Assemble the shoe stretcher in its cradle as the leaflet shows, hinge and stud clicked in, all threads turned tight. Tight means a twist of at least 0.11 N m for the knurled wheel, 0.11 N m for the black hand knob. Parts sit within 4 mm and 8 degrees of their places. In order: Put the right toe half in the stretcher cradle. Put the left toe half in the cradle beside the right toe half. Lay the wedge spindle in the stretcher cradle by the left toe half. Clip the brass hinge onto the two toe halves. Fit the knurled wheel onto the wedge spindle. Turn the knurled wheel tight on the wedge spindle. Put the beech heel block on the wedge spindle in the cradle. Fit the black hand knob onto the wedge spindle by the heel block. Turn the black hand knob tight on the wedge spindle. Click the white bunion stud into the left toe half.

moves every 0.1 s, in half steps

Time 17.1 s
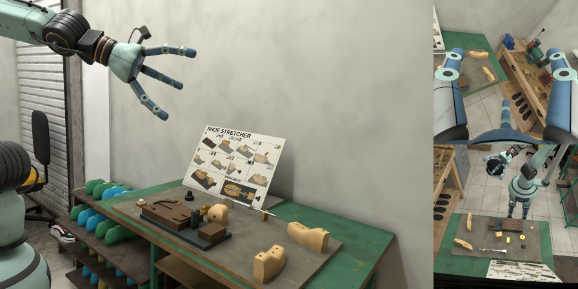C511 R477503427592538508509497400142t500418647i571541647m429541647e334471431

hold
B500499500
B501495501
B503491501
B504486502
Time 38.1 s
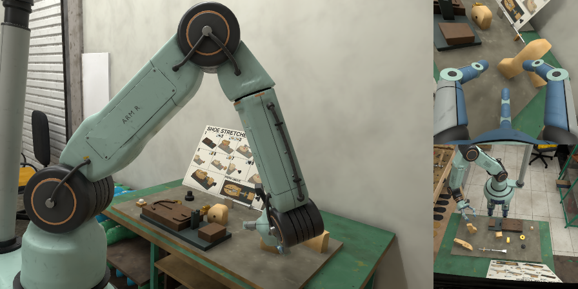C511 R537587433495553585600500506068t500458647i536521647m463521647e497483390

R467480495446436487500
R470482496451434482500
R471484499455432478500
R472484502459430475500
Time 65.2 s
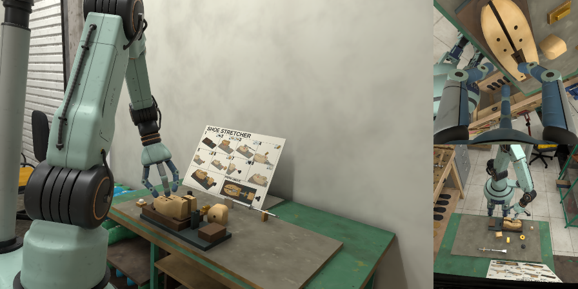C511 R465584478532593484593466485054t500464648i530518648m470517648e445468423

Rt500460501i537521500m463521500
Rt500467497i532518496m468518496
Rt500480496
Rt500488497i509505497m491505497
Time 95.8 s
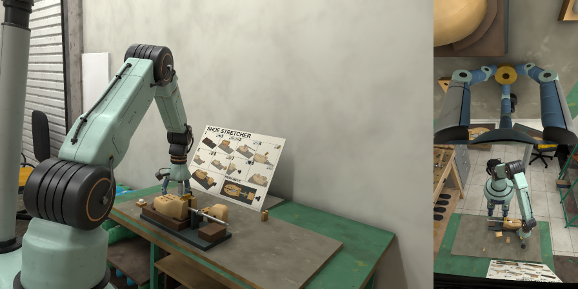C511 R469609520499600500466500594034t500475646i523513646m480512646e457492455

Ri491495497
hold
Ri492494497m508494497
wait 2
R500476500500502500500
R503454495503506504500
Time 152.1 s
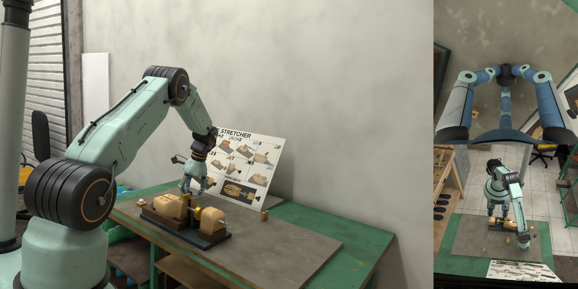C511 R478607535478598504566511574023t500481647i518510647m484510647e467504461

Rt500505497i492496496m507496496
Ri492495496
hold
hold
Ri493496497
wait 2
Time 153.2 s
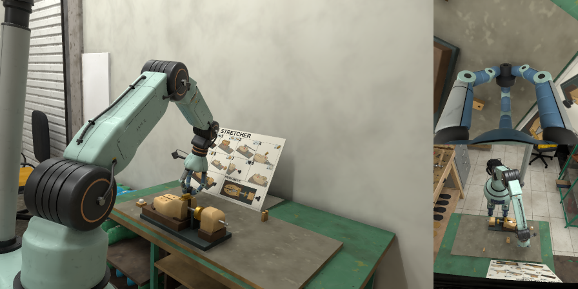C511 R479600533479598505567511573022t500481646i517509646m484509646e466499458

R530440439499510497500
R534438428497512496500t500505498i492496496m507496496
R538442420496512498500t500506498i491495496m508495496
R542448416496512498500t500507497i490495495m509494495
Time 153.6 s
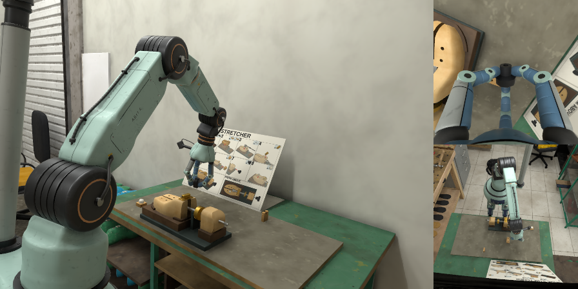C511 R486587517481598506574511567022t500481646i516509646m484509646e466485444

R544458412497512496500m510494495
R544466408497514496500
R544472408496514498500m510495495
R545478406496514498500t500507497
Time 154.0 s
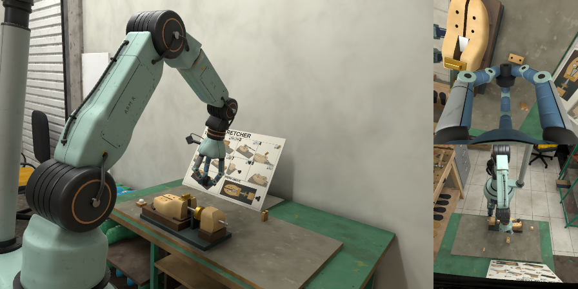C511 R496579497483598507580509559021t500481646i516509646m484509646e466475430

R547486405496514496500
R547492405496514496500
R547498403496514498500
R546506404497514496500
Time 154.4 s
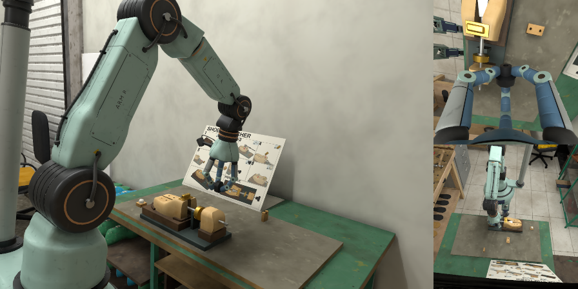C511 R505577478486599507586509551021t500481646i516509646m484509646e464470418

R547516405497514496500
R546524404497516496500
R545536411497514496500
R540546415497512496500
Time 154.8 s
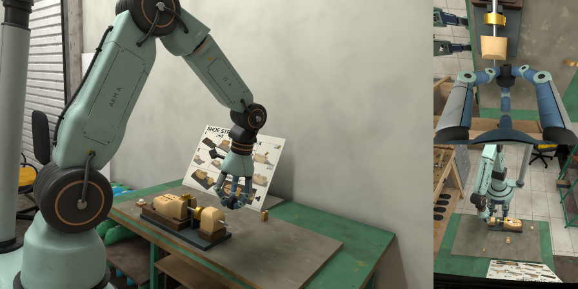C511 R516583455489599508592507540021t500481646i516509646m484509646e466468412

R531546433497510496500
R520542452497508496500
R504536479498506499500
R490530502
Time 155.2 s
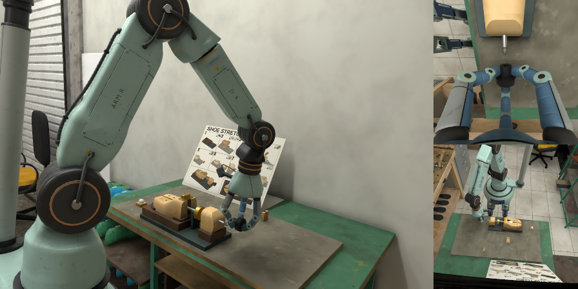C511 R520591444491599507594506534021t500481646i516509646m484509646e470470411

R489516508t500506497i492495496m509496496
Rt500505498i494496497m507497497
hold
hold
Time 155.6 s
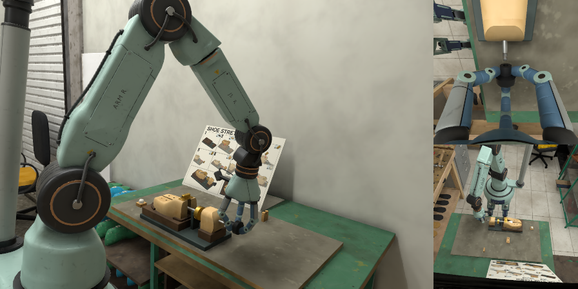C511 R518594445491599507594506534022t500481646i517509646m484509646e471470412

R496504504495498502500
R492506507492498503500
R496504504495500502500
hold
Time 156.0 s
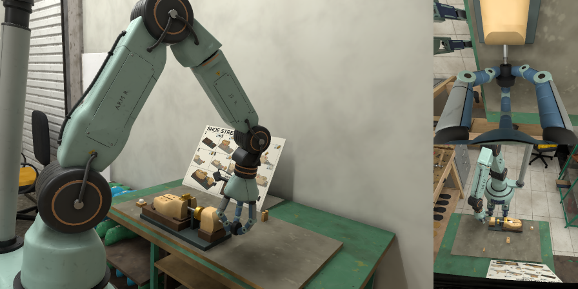C511 R517595446490599503594509534022t500481646i517509646m484509646e471471414

hold
R497500501499500502500
R496500503498500504500
R496500503
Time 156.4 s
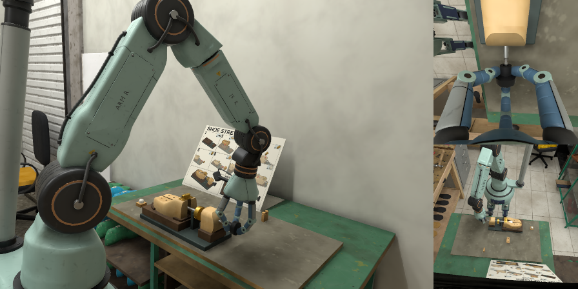C511 R517595446489599502594510534022t500481646i517509646m484509646e472471414

R496500504
R493500505
R494500504
R496500503
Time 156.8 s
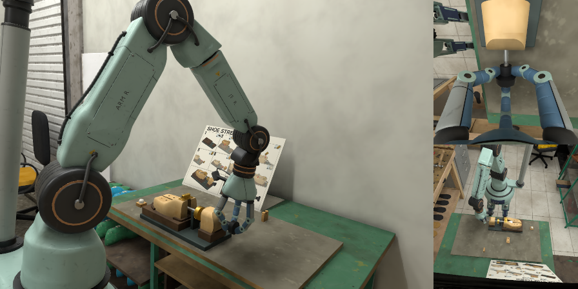C511 R516595447488599502594511534022t500481646i517509646m484509646e471471414

hold
hold
hold
R499500502
R496500504
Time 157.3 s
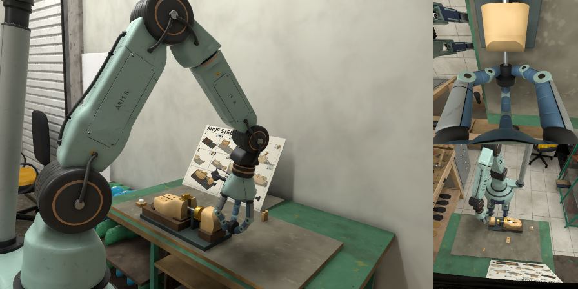C511 R515595448488599502594511534022t500481646i517509646m484509646e471471415

R493500505499502502500
R493500505
Ri493496497m508494496
Rt500505498i492495496m510493495
Rt500506498m511492495
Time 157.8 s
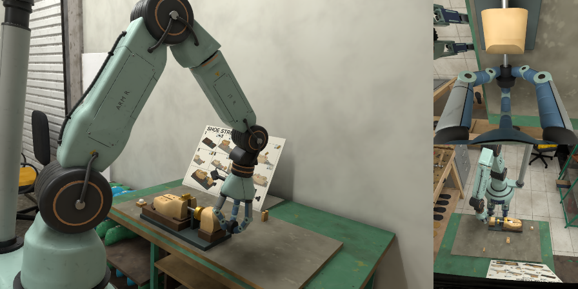C511 R515595448488599502594511533021t500482646i515510646m483510646e471471415

Ri491494496
Rt500505498i493495497m508494496
Rt500501499i498498499m503498499
Rt500499500i501501500m499501500
Rt500497500i503502500m497502500
Rt500495500i505502500m496502500
Rt500488500i510505500m491505499
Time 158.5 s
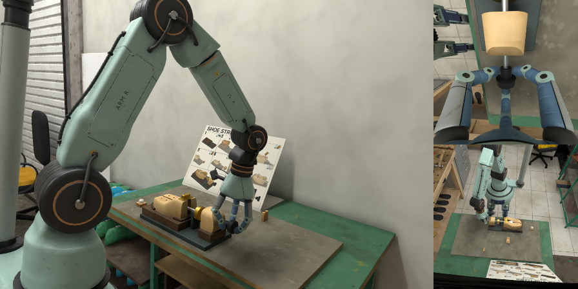C511 R514595449487599502594511533030t500478646i519512646m479513647e471471415

Ri509504501m491505500
Rt500493501m494503500
Rm498501501
hold
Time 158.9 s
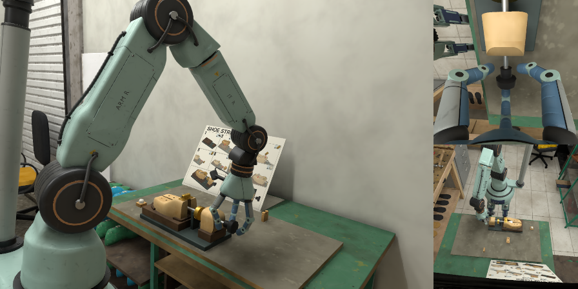C511 R514595449487599502594511533047t500469647i526516647m472516647e471471415

R500500500502500501500m501499500
R502498496510500512500
R505496494518500522500
R508496493524500528500
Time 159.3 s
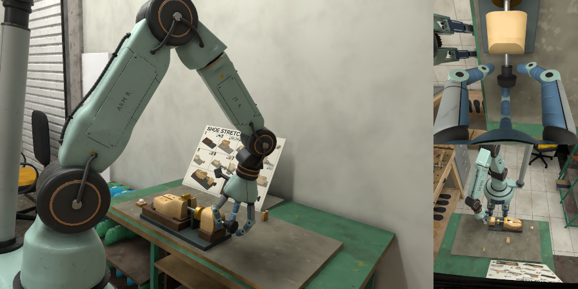C511 R514594448476597511592519534046t500469647i526516647m473516647e474472414

R510496494529500532500
R510498494530502535500
R510500494530502535500
R508502493531502536500
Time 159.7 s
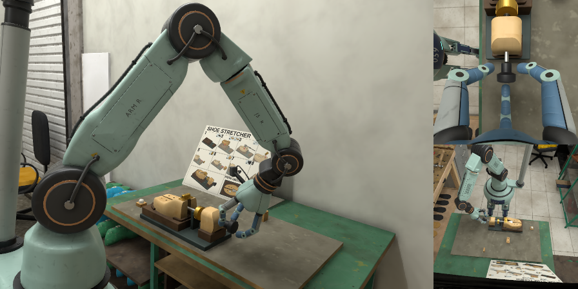C511 R516593447453582532586533539046t500469647i526516647m473516647e486478412

R508504493532502534500
R508506493530502533500
R505508494530502535500
R503510495531500536500
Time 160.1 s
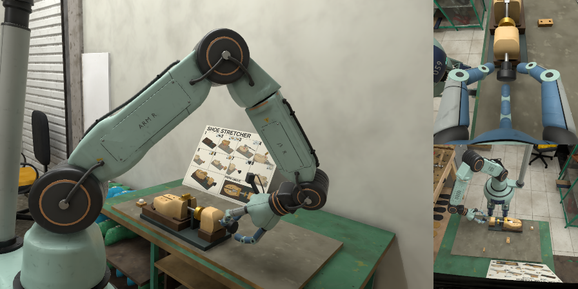C511 R517594446435558549576544547046t500469647i526516647m473516647e501489409

R502510496532502534500
R502510496530502533500
R501510498530502533500
R498512499531502536500
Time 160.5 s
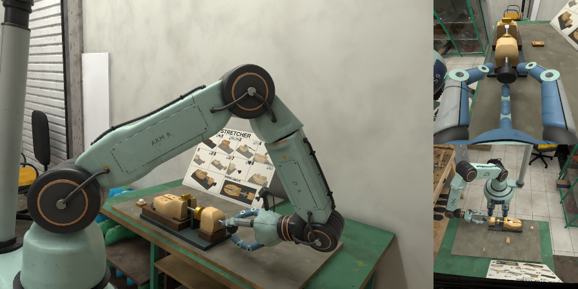C511 R517594446426531560566549557046t500469647i526516647m473516647e514504406

R497512501530502533500
R496510503526504529500
R496508503520504523500
R497504501513502515500
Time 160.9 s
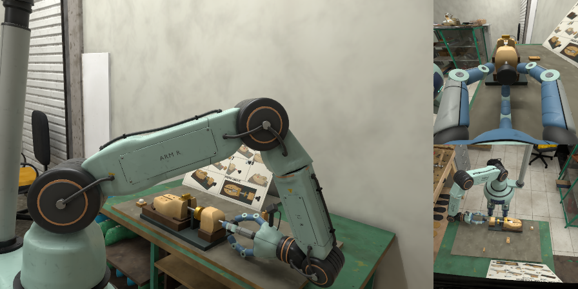C511 R516596447424501565556551566046t500469647i526516647m473516647e522519405

hold
hold
R502500501530500472500t500501500i498499500m501499500
R504500502560500447500i499499500
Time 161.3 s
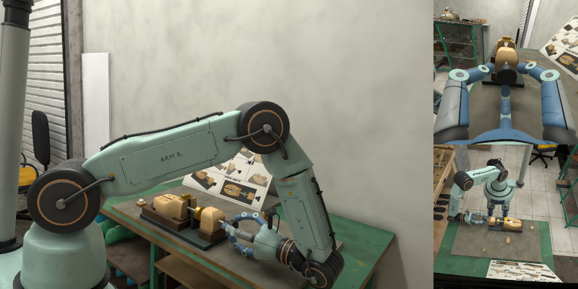C511 R517596447424500565562531572045t500469647i526515647m473515647e522521405

R504498502572498442500
R501498503572498442500
R499500502570500441500
R500498500570500441500
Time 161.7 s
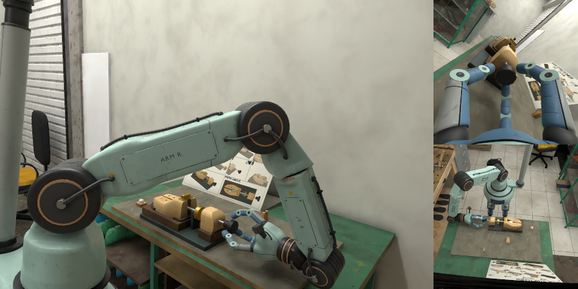C511 R517595447423500564559462571044t500470647i526515647m474515647e522521406

R502498501572500442500
R502498501572500442500
R500498500572500440500
R500498500572500440500
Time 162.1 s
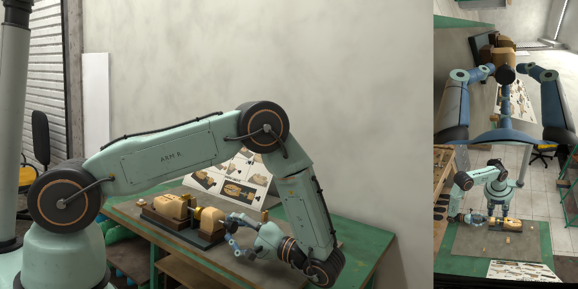C511 R517595447423500564529411535044t500470647i526515647m474515647e522520406

R500498500572500440500
R500498500565500445500t500506500i495497500m505497500
R498498499539500466500t500510500m509495500
Rt500505500i495497500m504498500
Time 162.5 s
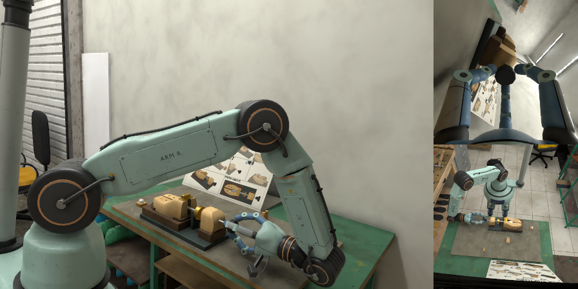C511 R517595447423500564498400499036t500474647i523513647m478513647e522520406

R500500500503500499500t500499500i498499500m505498500
Rt500505498i495497498m504498498
Rt500510496i491494496m509495496
Rt500515494i486491493m513493493
hold
Rt500513495
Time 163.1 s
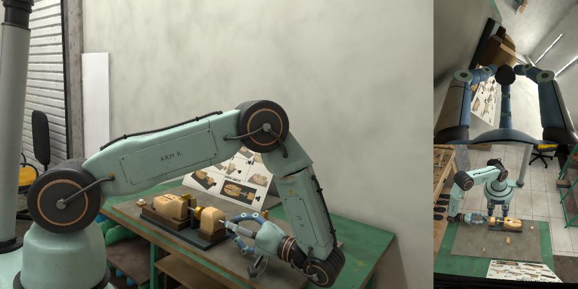C511 R517595447423500564498400497032t500475647i521512646m481511646e522520406

hold
R501500498494500504500m511492495
R500500500467500526500
R500500500438502552500
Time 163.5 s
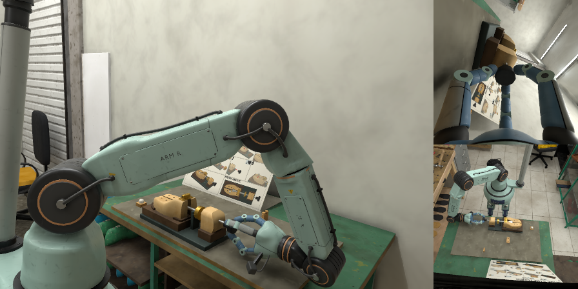C511 R517595447423500564512402515032t500475647i521512646m481511646e522520406

R500502500426502563500
R500502500423500564500
R500502500423498564500
R500502500423500564500
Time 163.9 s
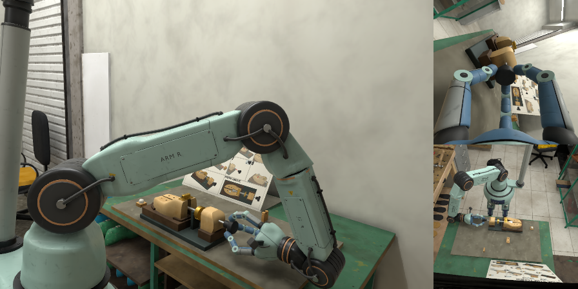C511 R517595447423500564553443563032t500475647i521512646m481511646e522521406

R498502499421500563500
R498500499420500565500
R498500499422500566500
R498502499422500566500
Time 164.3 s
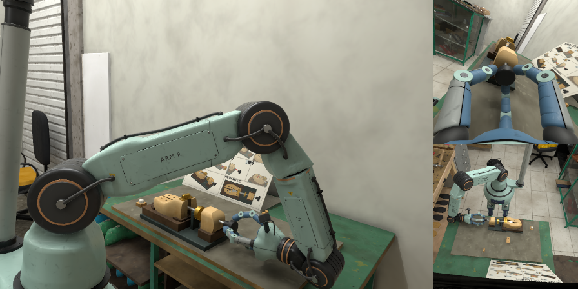C511 R517595447423500564563516576032t500475647i521512646m480511646e522521406

R498500499420500565500i488491494m511491494
R498500499420500565500
R498500499423500564500
R499498497423500564500
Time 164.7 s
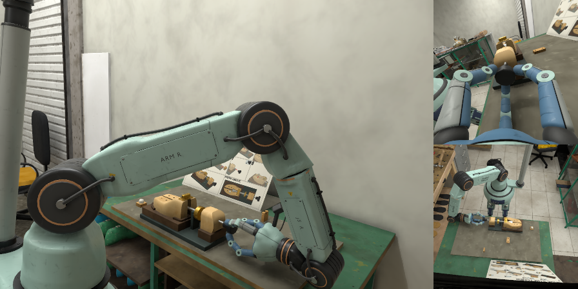C511 R516596447424500564538581545032t500475647i521512646m480511646e522521406

R499498497421500563500
R498498499421500563500
R498498499423500564500
R498498499422500566500
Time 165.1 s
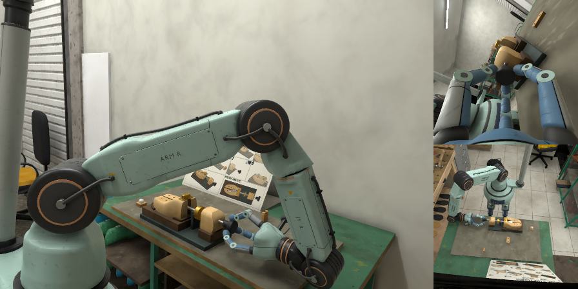C511 R516595447424500564497600496032t500475647i521512646m480511646e522520405

R500498500423500564500
R500498500421500563500
R500496500420500565500
R500496500428500560500t500509497i491492496m508492496
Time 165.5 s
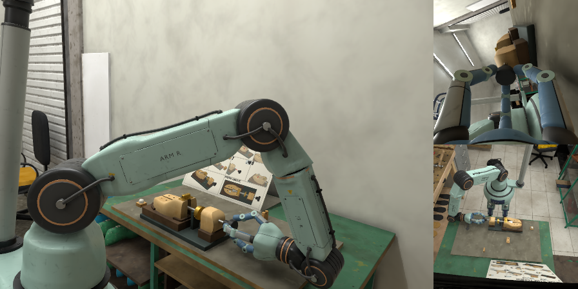C511 R516595447424500565449561440032t500475647i521512646m481511646e522520405

R500498500454500538500t500503499i497497499m503497499
Rt500499500i501501500m499501500
Rt500497500i502502500m497502500
Rt500496500i503502500m495502500
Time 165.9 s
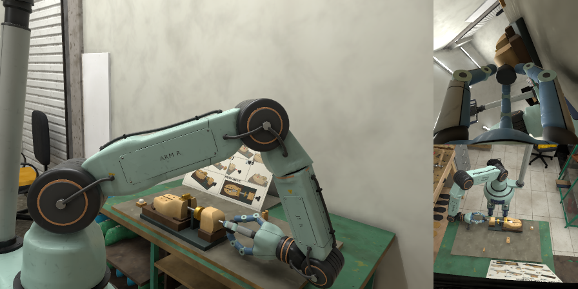C511 R516595447424500565443547432037t500473647i524513647m479513646e522519405

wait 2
Rm499500500
Rm499501500
Ri500501500m499501500
hold
Rm499501500
Ri501500500
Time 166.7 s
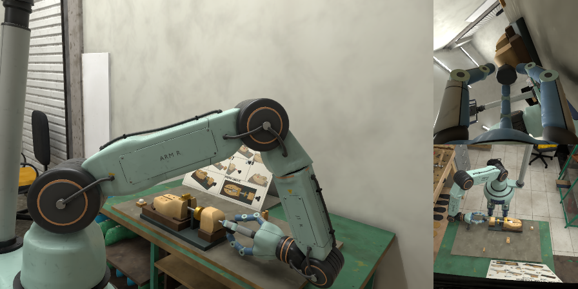C511 R516595447424500565443547433043t500470647i525515647m475515646e522519405

R500500500504500496500m499500500
R500502500533500474500
R501504498564500449500
R501504498573500438500
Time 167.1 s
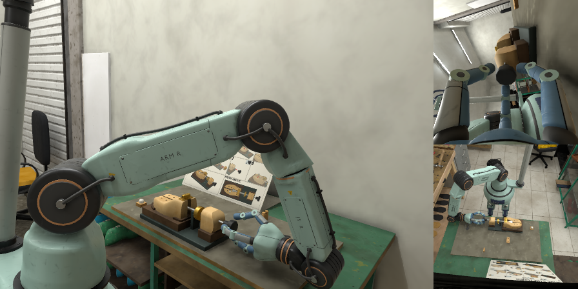C511 R516595446424500565460579453044t500470647i526515647m474515647e522520405

R500502500577500436500
R500502500577500436500
R502502501577500436500
R502502501579500437500
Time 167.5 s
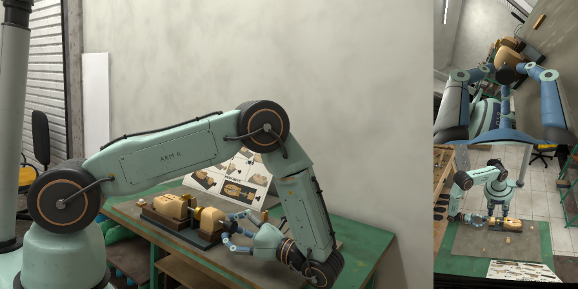C511 R516596446424500565507599509044t500470647i526515647m474515647e522520405

R499502502579500437500
R499502502576500437500
R502500501577500436500
R502500501580500435500
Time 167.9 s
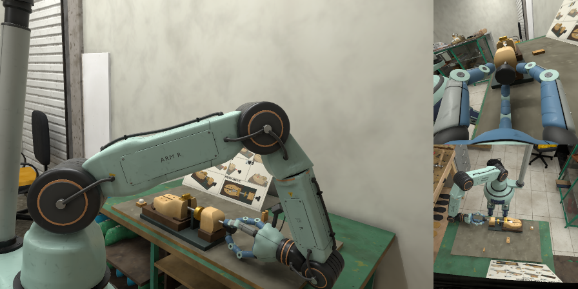C511 R516596447424500565550563559044t500470647i526515647m474515647e522521405

R502500501577500436500
R501500503577500436500
R501500503580500435500
R502498501577500436500
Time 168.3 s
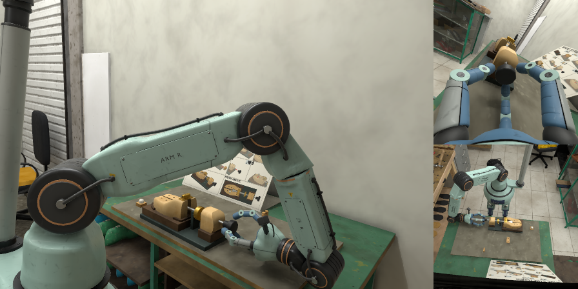C511 R517596447423499564564491576044t500470647i526515647m474515647e523521406

R502498501577500436500
R500498500576500437500
R500498500579500437500
R502498501577500436500
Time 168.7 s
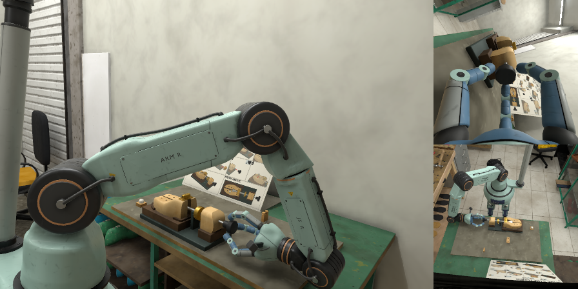C511 R517595447423499564543425550044t500470647i526515647m474515647e522521406

R500498500577500436500
R500498500578500434500
R500498500572502440500t500506500i495497500m505497500
R500498500546500462500m509495500
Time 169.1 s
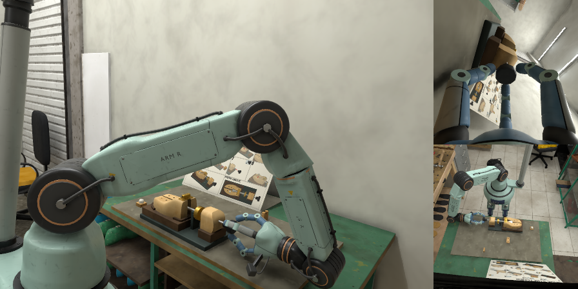C511 R517595447424500564501400500039t500473647i524514647m476514647e522520406

R500500500515500487500t500506500i495497500m504498500
Rt500501500i499500500m505498500
Rt500504499i495497498m503499499
Rt500508496i490494495m508495496
Rt500513495i485490493m512492494
Ri485490493m513492493
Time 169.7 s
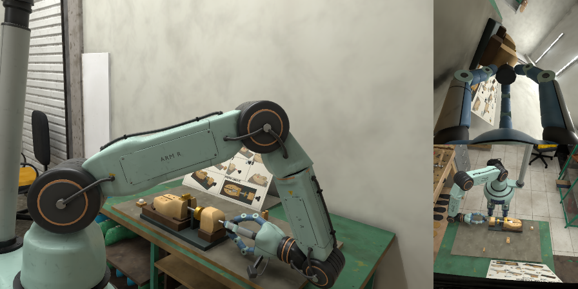C511 R517595447424500564498400497032t500475647i521513647m481511646e522520406

Rt500508497i490493496m508495496
hold
R500500500494500504500
R500500500466500528500
R500502500438500552500
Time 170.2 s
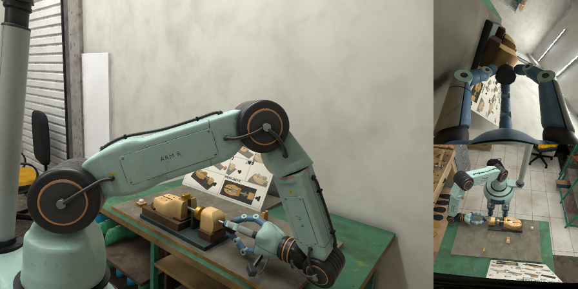C511 R517595447424500564507401509032t500475647i522513647m481511646e522520406

R500502500426500563500
R500502500422500566500t500511496i488492495m510495496
R500502500423500564500t500512496i486491494m511494495
R500502500423500564500t500512495i486491493m512493494
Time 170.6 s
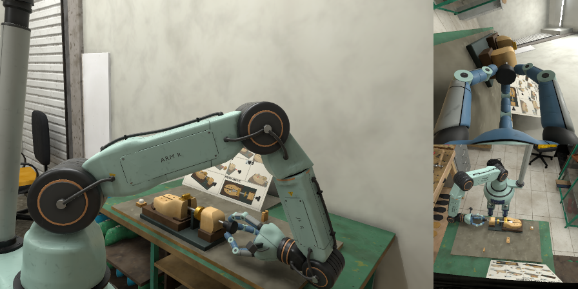C511 R517596447424500565550436558032t500475647i522512647m481511646e522521406

R498502499423500564500
R498500499423500564500
R498500499420500565500
R498500499420500565500
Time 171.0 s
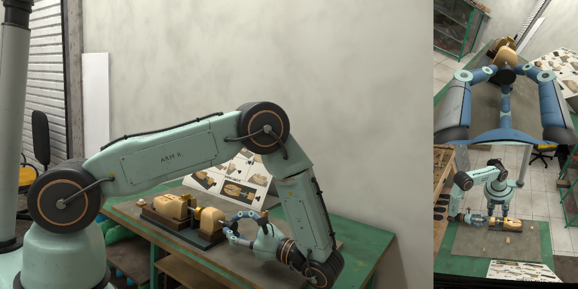C511 R517596447424500565565508576032t500475646i521513646m481511646e522521406

R499500497423500564500
R499500497422500566500
R498500499423500564500
R498500499423500564500
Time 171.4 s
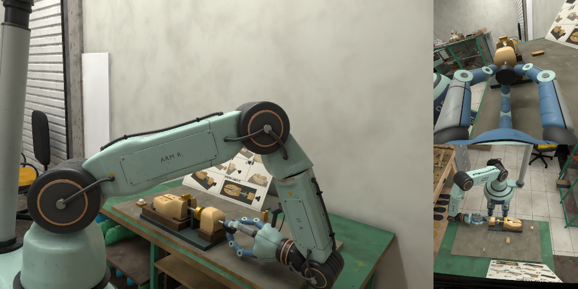C511 R516596447424500565543575551032t500476646i521513646m481511646e522521405

R498498499422500566500
R498498499420500565500
R498498499420500565500
R498498499422500566500
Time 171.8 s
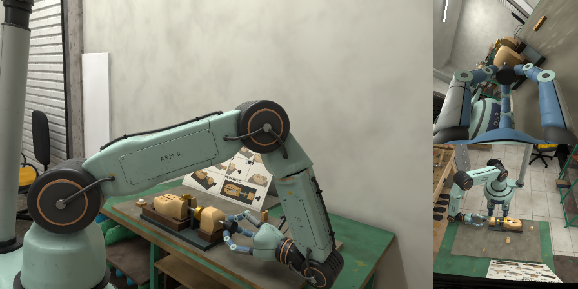C511 R516596447424500565496600496032t500476646i522513646m481511646e522520405

R500498500423500564500
R500498500420500565500
R500498500422500566500
R500498500430500559500t500509497i490492495m509494496
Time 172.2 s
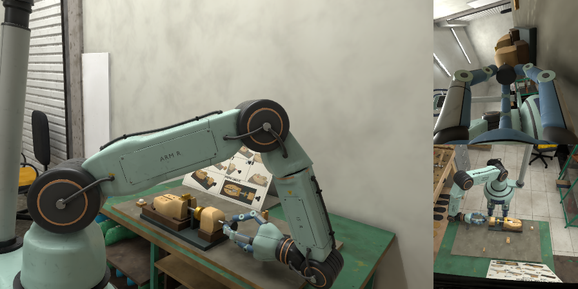C511 R516595447424500565452567444032t500476646i522513646m481511646e522520405

R500498500455500536500t500503499i496497499m503498499
Rt500499500i501501500m499501500
Rt500497500i502502500m497501500
Rt500496500i503502500m496502500
